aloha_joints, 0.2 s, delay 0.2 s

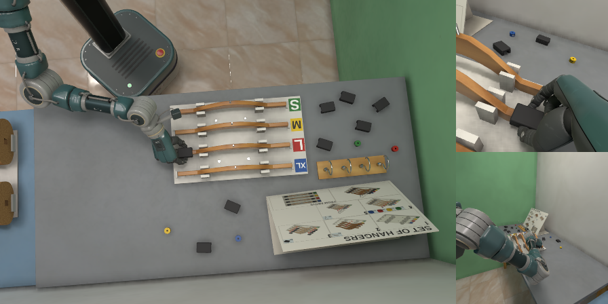R joints 30 31 -36 89 9 -66 88, 651 -192 819, 31 30 -90, 71 -70 2, 14, tips 18 26 124, 17 66 125, 6 45 63, -10 43 56, -22 42 51. Torso joints 710. Base. Camera 879 -219 2119, -9 10 -99, 75 66 -1
[0.527, 0.549, -0.634, 1.548, 0.154, -1.151, 1.533, 0.15, 0.018, 0.026, 0.124, 0.017, 0.066, 0.125, 0.006, 0.045, 0.063, -0.010, 0.043, 0.056, -0.022, 0.042, 0.051, 0.710, 0.000, 0.000, 0.000]

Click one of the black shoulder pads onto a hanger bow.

[0.535, 0.562, -0.629, 1.576, 0.177, -1.169, 1.503, 0.00, 0.021, 0.067, 0.105, 0.023, 0.027, 0.105, 0.006, 0.045, 0.063, -0.010, 0.043, 0.056, -0.022, 0.042, 0.051, 0.710, 0.000, 0.000, 0.001]
